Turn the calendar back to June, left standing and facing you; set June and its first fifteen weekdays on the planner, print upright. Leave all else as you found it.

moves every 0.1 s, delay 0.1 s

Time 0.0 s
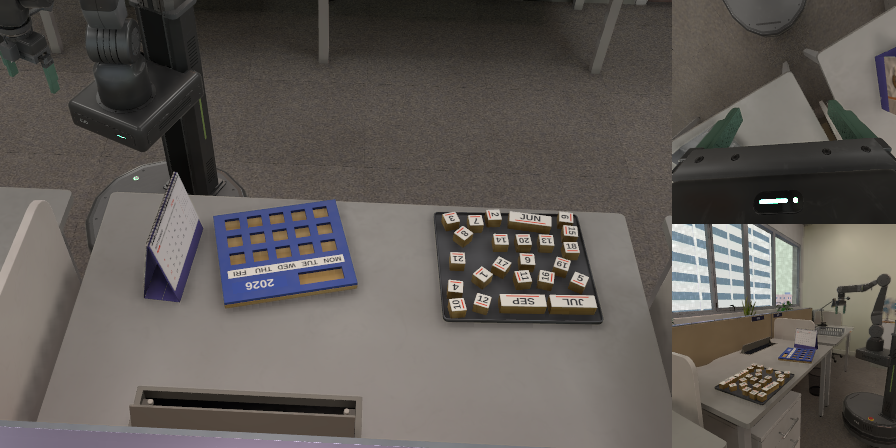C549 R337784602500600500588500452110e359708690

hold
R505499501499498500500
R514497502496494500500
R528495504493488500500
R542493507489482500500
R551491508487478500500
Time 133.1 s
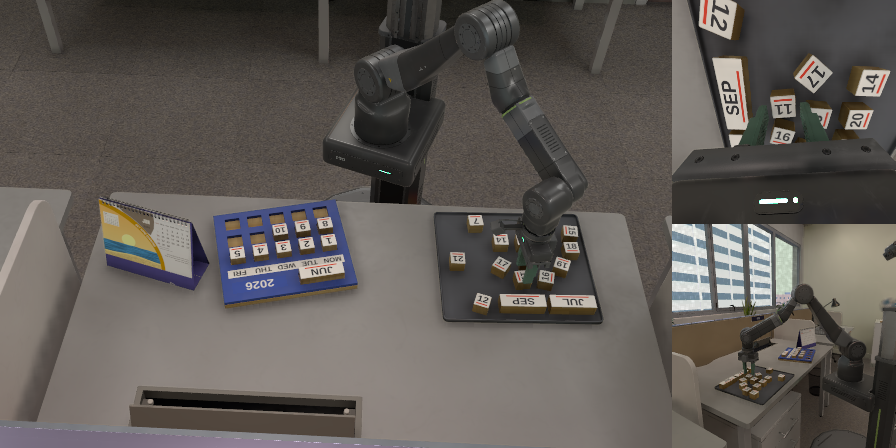C549 R610854521499600500490500599040e581740590

R498514500
R498512500
R499506500500500499460
hold
R500500501
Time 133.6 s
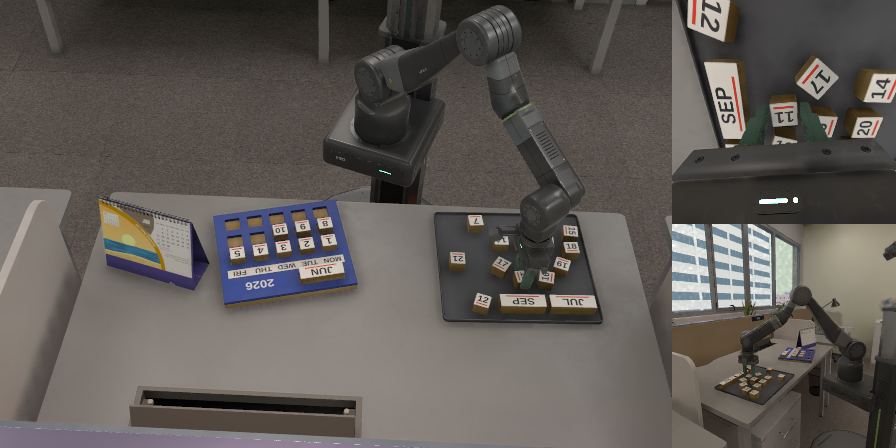C549 R610859521500600500491500600040e582742588

hold
hold
hold
R499498501
R499490501
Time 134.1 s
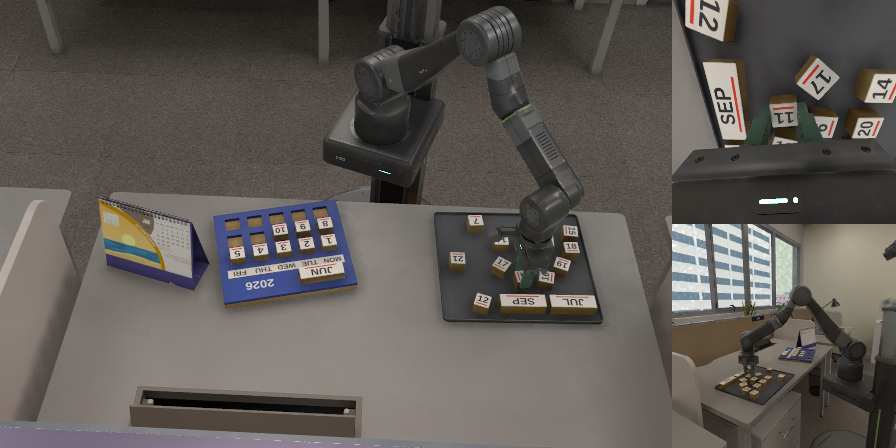C549 R610859521500600500491500600032e582742588

R497480502
R484473505500503500500
R468471508499507501500
R452478512499511501500
R442486514500514501500
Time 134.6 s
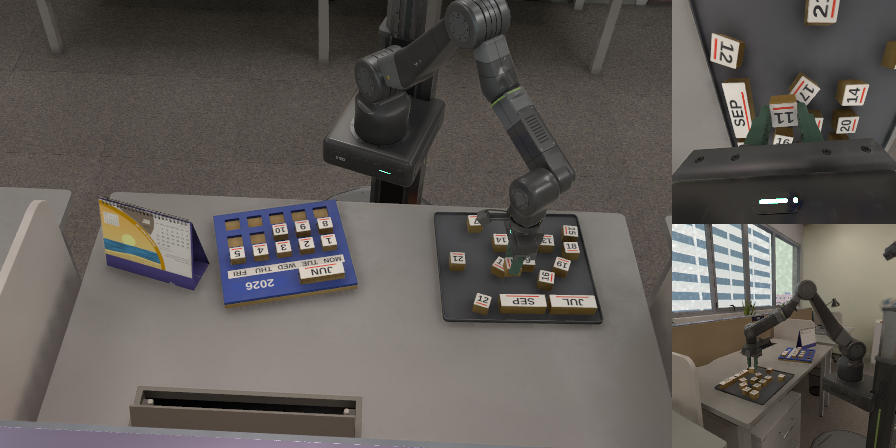C549 R600847523500600499498501600032e575735593

R437492515500516501500
R436494516499517501500
R437495516499518502500
R437496516500519502500
R437497515500519502500
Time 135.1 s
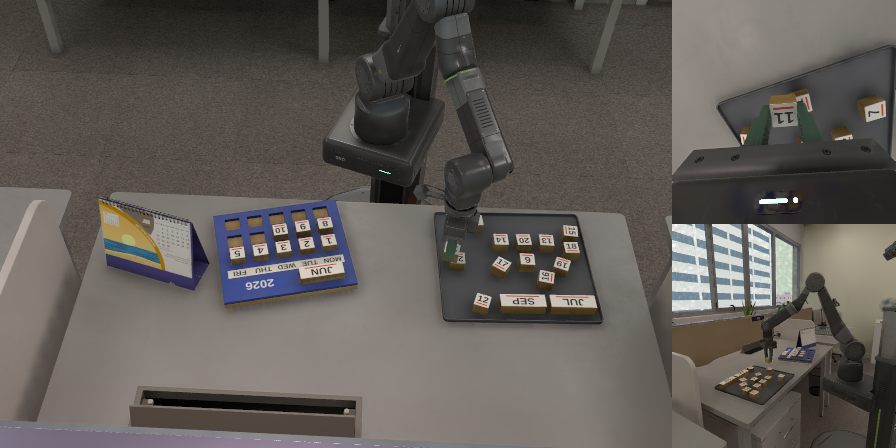C549 R562843531498600499533502594032e555723600

R436498515499520502500
R436499516499521502500
R436499516500521502500
R437499516500521502500
R437499516500521503500
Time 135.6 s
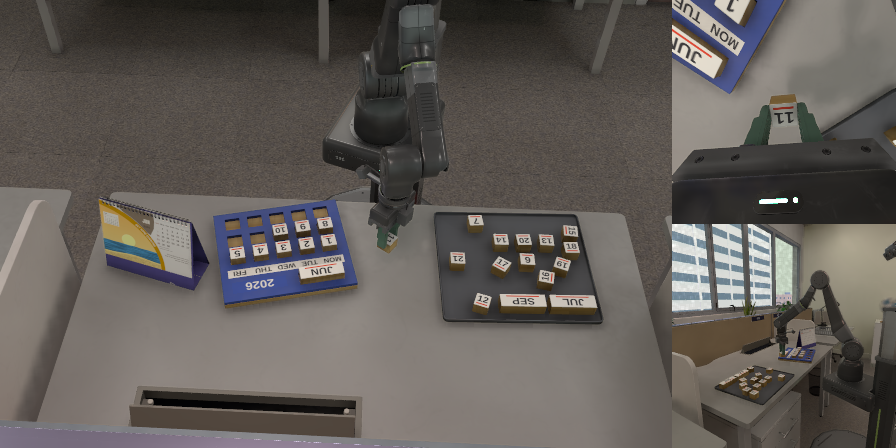C549 R530843537495600499564504577032e543720603

R437500516501520503500
R436501515501520502500
R436502515500519502500
R437502516500519502500
R437503516501518502500
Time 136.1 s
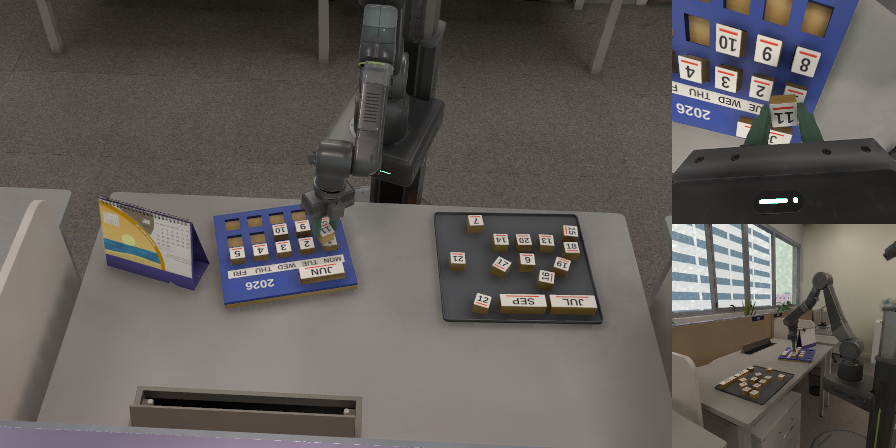C549 R495844544492600502588506547032e528720603

R437504515501516502500
R440506514500514502500
R447507513500512501500
R461508509501508501500
R476508505501504501500
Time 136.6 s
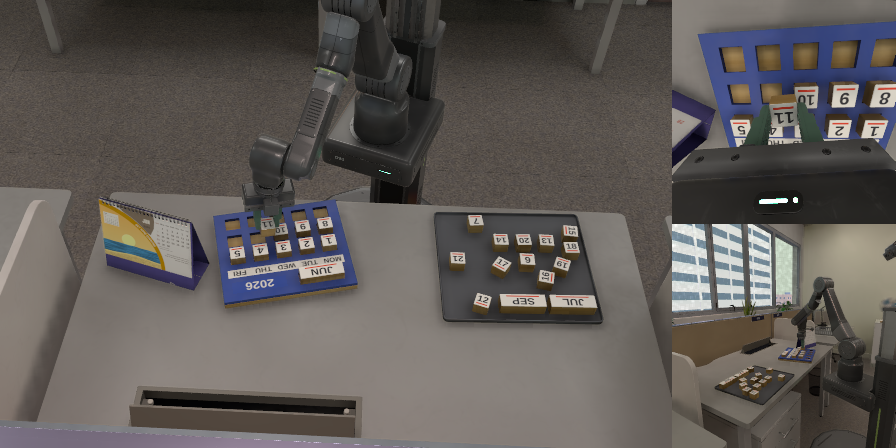C549 R463847551492600506597507521032e512725600

R490504503500502501500
hold
hold
hold
R500500500
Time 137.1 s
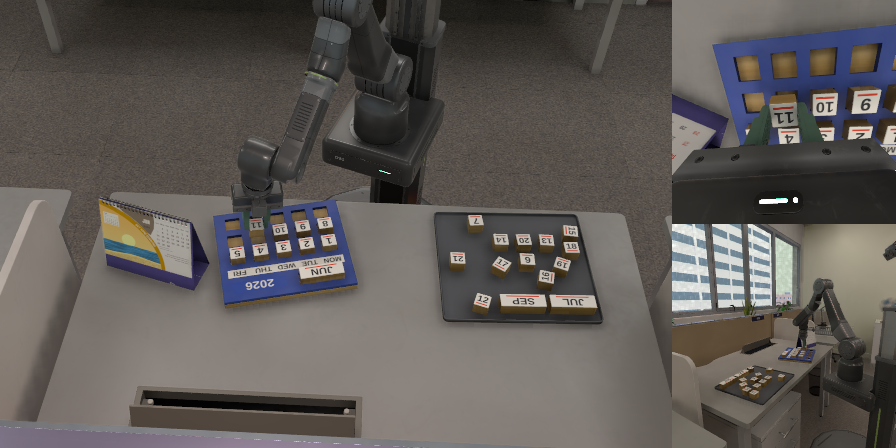C549 R459849552491599506598508519032e508727599

hold
R501500500
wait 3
R501506501
R502513502
R502512501
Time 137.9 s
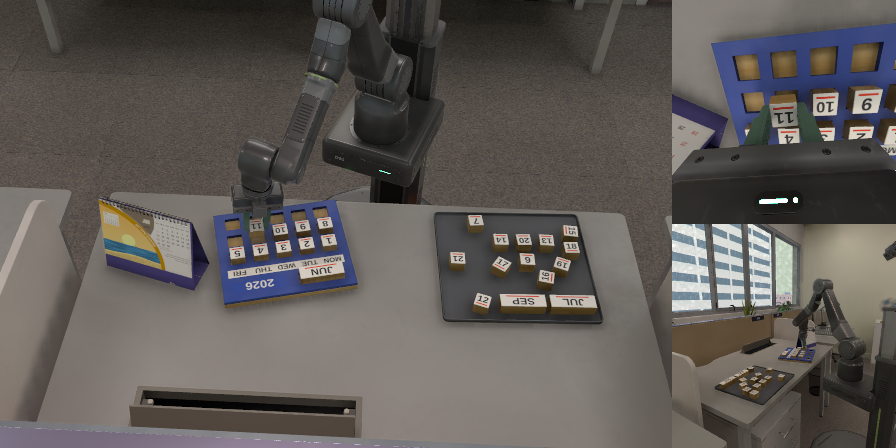C549 R459850552491599506598508519032e508727598

R501506501
R502502500
R504501499499500499500
R502504499496500495500
R500508501494500491510
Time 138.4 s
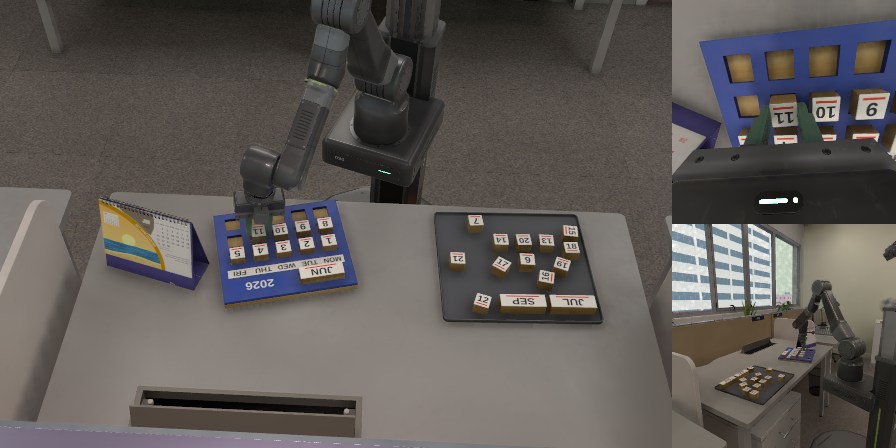C549 R460854551491599506598507519032e507729596

R500506501495500494505
R501501501498500498500
hold
hold
hold
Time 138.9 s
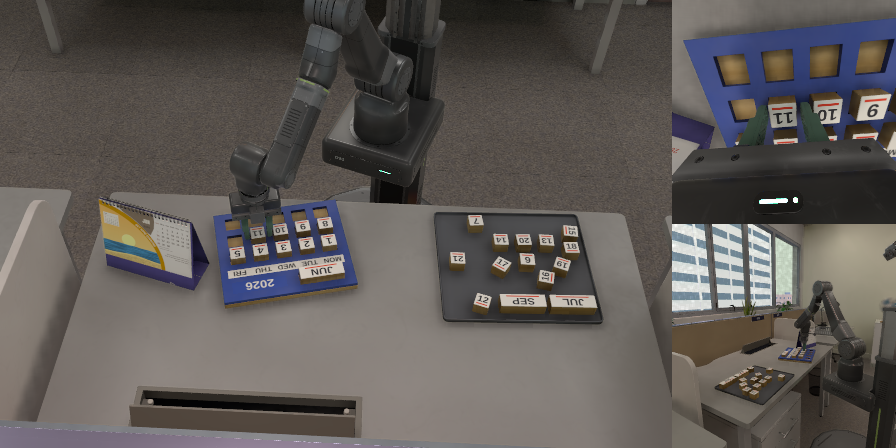C549 R460856552500600500598500519037e504729596

R500497501
R501489500
R506481498500499500500
R524480491500496500500
R544483483500492500505
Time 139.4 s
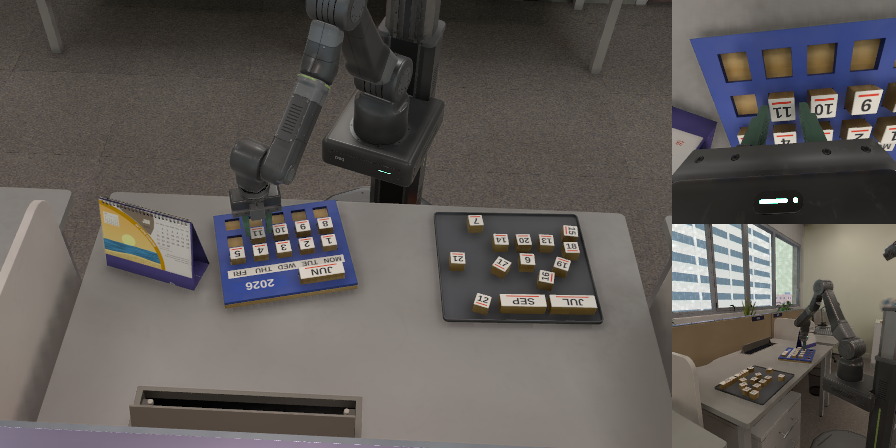C549 R460852551500600500598500519037e506727599

R557488478500489500500
R561492476500487500500
R562496475500486500500
R562497474500485500500
R562498475500484499500
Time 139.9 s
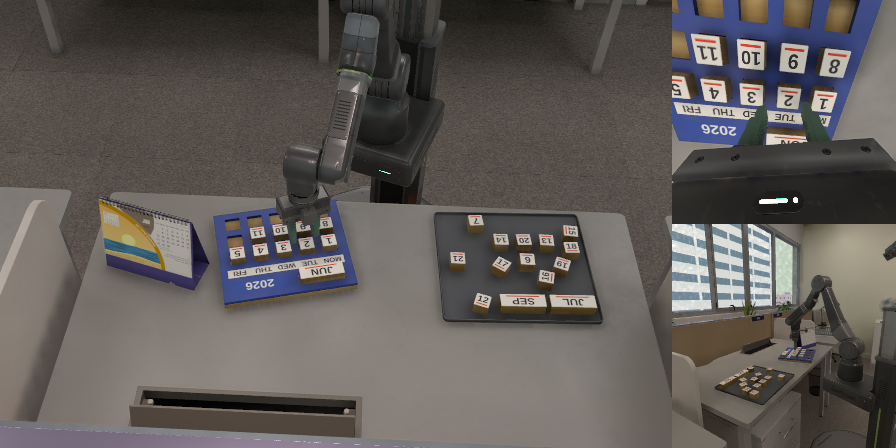C549 R494846539499600500591501542042e526723598

R562500475500483499500
R562501475499483499500
R563501475499483500500
R562501475500483500500
R562503476500483499500
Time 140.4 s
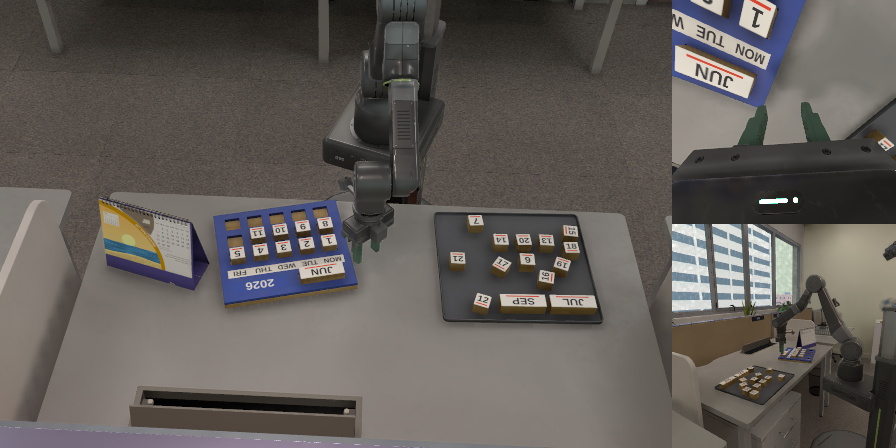C549 R525846527499600500575501566042e539725594

R561503475500484499500
R561503475500484499500
R561505476499485499500
R561506476499486499500
R558506477500488500500
